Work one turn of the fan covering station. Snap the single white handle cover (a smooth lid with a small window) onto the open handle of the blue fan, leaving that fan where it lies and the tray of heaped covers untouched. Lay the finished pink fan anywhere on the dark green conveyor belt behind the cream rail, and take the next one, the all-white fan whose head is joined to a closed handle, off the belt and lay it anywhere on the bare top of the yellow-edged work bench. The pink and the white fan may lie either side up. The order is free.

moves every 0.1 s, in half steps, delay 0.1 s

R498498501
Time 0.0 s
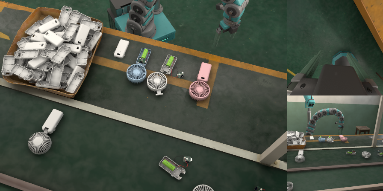C563 R589805476500600500411500455080e540726510

R498492501
R498478501e500482500
R500462500e502464499
R499456498e502456499
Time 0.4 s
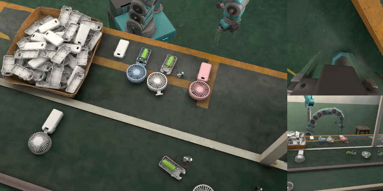C563 R589800476500600500411500455080e540722510

R497462499e503460501
R498474501e501474502
hold
hold
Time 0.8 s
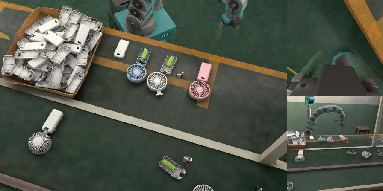C563 R589795476500600500411500455080e540716510

R493492499500500500482
R486484499
R474474498
R461462496
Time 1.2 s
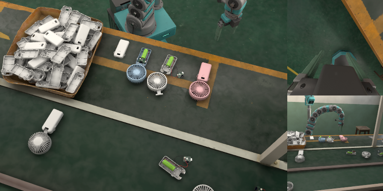C563 R587792475500600500411500455066e537715510

R447450494500504500500
R433444493500510500500
R422448490500516500500
R415458486501518502500
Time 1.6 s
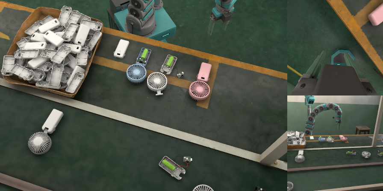C563 R573781474501600500408501462062e526710512

R411470487501520502500
R409480488501522502500
R409490488501520502500
R409498488501520502500
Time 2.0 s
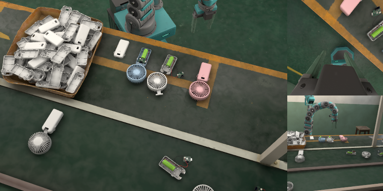C563 R554776471501600500403501476062e511707514

R407498488501522502500
R409496488501522502500
R410494485498520501500
R407494484498520501500e439500505
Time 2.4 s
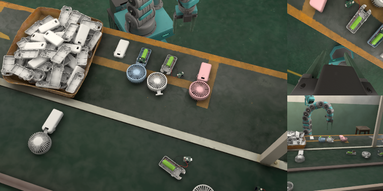C563 R534776468501600500400501492062e497706516

R405496488501520502500
R405500488501520502500
R407502487501520502500
R406502485501520502500
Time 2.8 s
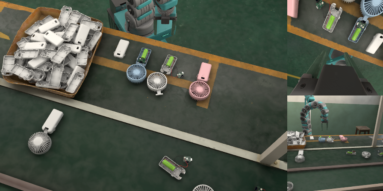C563 R513776465501600500400501508062e484707518

R407502484501520502500
R408500486499520503500
R409502488499520503500
R407506488501520502500
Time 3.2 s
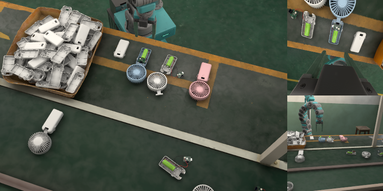C563 R493776462501600500403501523062e473709519

R408514490501516502500
R413522490501512502500
R433528490e459520495
R454530491
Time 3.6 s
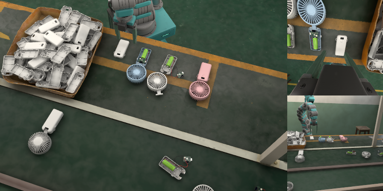C563 R475781460501600500405501532062e463713518

R472524495
R483518498
R493508499
hold
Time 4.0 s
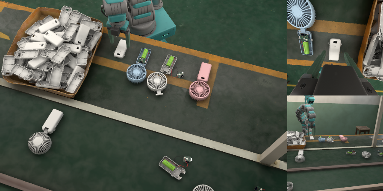C563 R470785459500600501405500532062e460715518

hold
hold
hold
R500500500
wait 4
R500502500500502500500
R500504500
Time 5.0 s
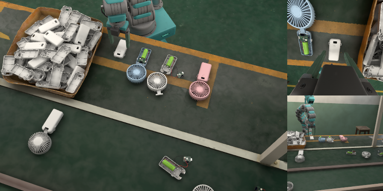C563 R470785459500600500405500532062e460715518

R502506499
R502508499
R502510499
R502510499
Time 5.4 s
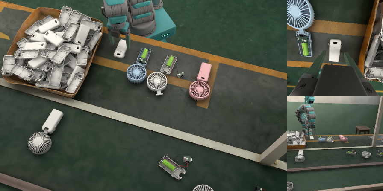C563 R471787459500600500405500532062e460715517

R502508499
R502508499
R500510500
R500510500
